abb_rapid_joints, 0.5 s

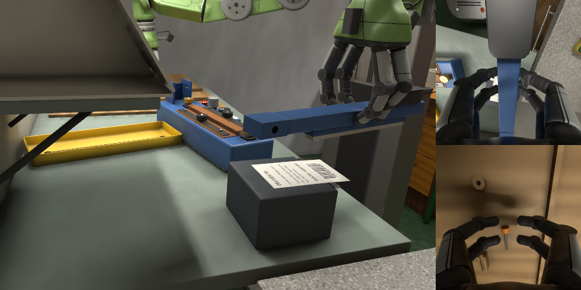R joints 41 2 62 34 132 128 17, 427 -504 47, -8 3 -100, 25 97 1, 26, tips 19 -21 130, 18 21 130, -18 21 130, -18 -21 130. L joints 26 -6 80 41 117 152 0, 483 394 161, 0 0 -100, 1 100 0, 29, tips 18 22 146, 18 -23 146, -18 -23 146, -18 22 146. Torso joints 825. Base. Camera 926 731 292, -50 -79 -35, -85 52 5
T_ROB_R: MoveAbsJ [40.7,2.1,62.1,33.8,132.3,128.4,17.3], vmax, fine, tool0;
T_ROB_R: g_MoveTo 26.1;
T_ROB_R: Set_thumb [18.7,-20.9,130.2];
T_ROB_R: Set_index [18.4,21.2,130.1];
T_ROB_R: Set_middle [-18.4,21.4,130.3];
T_ROB_R: Set_ring [-18.4,-21.5,130.5];
T_ROB_L: MoveAbsJ [26.3,-6.4,79.6,41.2,116.8,151.8,0.0], vmax, fine, tool0;
T_ROB_L: g_MoveTo 28.9;
T_ROB_L: Set_thumb [18.3,22.3,145.8];
T_ROB_L: Set_index [18.4,-22.5,145.6];
T_ROB_L: Set_middle [-18.4,-22.6,145.6];
T_ROB_L: Set_ring [-18.4,22.2,145.9];
Set_torso [824.7];
Set_base [0.0,0.0,0.0];

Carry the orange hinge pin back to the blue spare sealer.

T_ROB_R: MoveAbsJ [41.2,3.4,60.9,33.3,132.3,127.0,16.2], vmax, fine, tool0;
T_ROB_R: g_MoveTo 26.0;
T_ROB_R: Set_thumb [18.7,-20.8,130.2];
T_ROB_R: Set_index [18.4,21.9,130.1];
T_ROB_R: Set_middle [-18.4,21.0,129.6];
T_ROB_R: Set_ring [-18.4,-21.8,130.4];
T_ROB_L: MoveAbsJ [26.3,-6.5,79.9,41.1,116.7,152.0,-0.1], vmax, fine, tool0;
T_ROB_L: g_MoveTo 14.2;
T_ROB_L: Set_thumb [18.2,-10.8,128.8];
T_ROB_L: Set_index [19.4,23.5,117.6];
T_ROB_L: Set_middle [-17.4,23.4,118.6];
T_ROB_L: Set_ring [-17.4,-23.7,117.8];
Set_base [0.1,0.0,0.0];
